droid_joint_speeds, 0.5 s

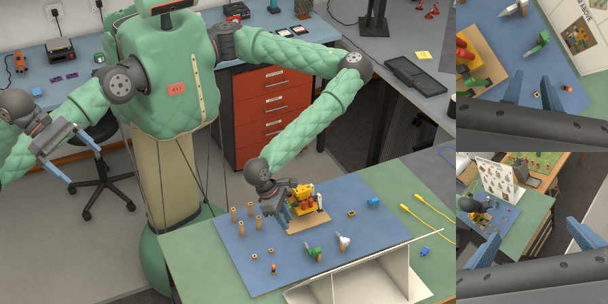R joints 25 74 25 118 -80 93 6, 576 -551 550, 63 38 -67, 47 -88 -6, 110. L joints 97 21 -107 107 -113 88 122, 756 -23 141, 40 25 -88, 54 -84 0, 30. Torso joints 701. Base. Camera 1599 -787 1395, -64 42 -65, 58 81 -4

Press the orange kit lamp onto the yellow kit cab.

[-0.01, -0.01, 0.01, 0.01, -0.01, 0.00, 0.00, 0.00, -0.08, -0.16, -0.05, -0.22, -0.17, -0.38, -0.64, 0.75, 0.004, 0.000, 0.000, 0.000]
